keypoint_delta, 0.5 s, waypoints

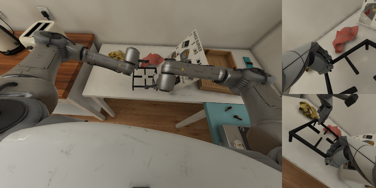R 96 564 354, 0 100 0, -1 0 100, 2, tips 17 44 134, 24 62 135, 8 62 134, -11 46 60. L -33 564 530, 0 100 0, 0 0 -100, 2, tips 17 -43 133, 26 -61 136, 9 -61 134, -11 -46 60. Base. Head 10 62. Camera 663, 0 89 47, 100 0 0

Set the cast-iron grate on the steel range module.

R500373501500499505500499496t506542474i497476489m497479488r500500500 L501372501498501503499501494t506459476i494525488m496520489r500499500 B500500500 E501500
